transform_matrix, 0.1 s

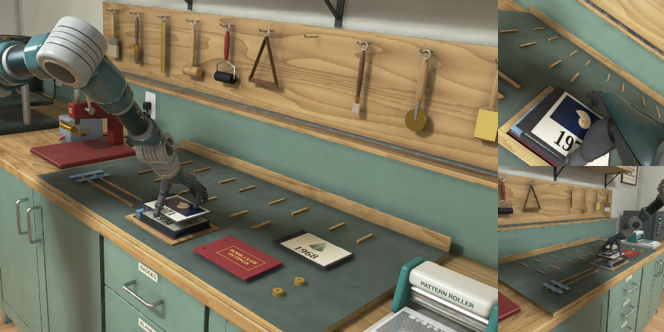R 261 -528 75, 8 13 -99, 92 -39 2, 96, tips 17 -13 123, 24 127 113, 4 114 126, -15 127 113, -28 76 109. Base. Camera -919 -1043 612, 92 25 -31, 29 -96 6
matrix: 0.380 0.922 0.080 0.261 0.912 -0.387 0.134 -0.528 0.155 0.022 -0.988 0.075; gripper: 0.096; thumb: 0.017 -0.013 0.123; index: 0.024 0.127 0.113; middle: 0.004 0.114 0.126; ring: -0.015 0.127 0.113; little: -0.028 0.076 0.109
base: 0.000 0.000 0.000

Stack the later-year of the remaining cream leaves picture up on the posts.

matrix: 0.371 0.925 0.080 0.264 0.915 -0.379 0.136 -0.517 0.156 0.023 -0.987 0.074; thumb: 0.017 -0.010 0.124; middle: 0.004 0.112 0.126; ring: -0.015 0.127 0.112
